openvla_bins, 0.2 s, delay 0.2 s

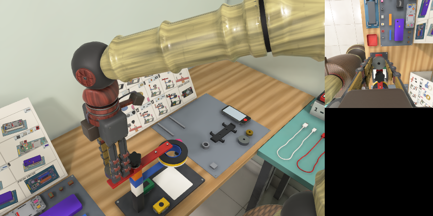R -117 138 654, -1 77 64, -67 -48 57, 42. Base. Camera 795, 0 -77 -64

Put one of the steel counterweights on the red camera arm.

127 130 130 128 128 128 62 128 128 128
